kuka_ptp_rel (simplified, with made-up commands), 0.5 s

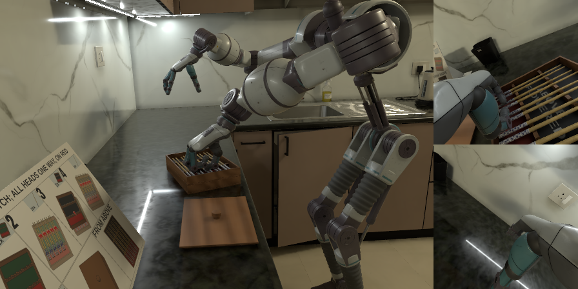R joints 74 65 -40 121 -124 82 -135, 676 -332 1066, 0 0 -100, 100 0 0, 119, tips 21 -14 152, 30 130 154, 6 130 154. L joints 115 58 -117 119 36 -60 99, 675 237 866, 2 -10 -100, -97 -24 0, 2, tips 24 -42 133, 27 -75 135, 9 -54 91. Torso joints 471. Base. Camera 814 1361 1284, -16 -95 -28, -98 18 -4

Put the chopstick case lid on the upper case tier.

R: PTP_REL {A1 0.11, A2 -0.04, A3 0.02, A4 0.02, A5 0.02, A6 0.10, A7 0.01}
L: PTP_REL {A1 5.29, A2 2.36, A3 1.40, A4 4.91, A5 5.51, A6 -3.91, A7 -2.62}
L: GRIP(1.8)
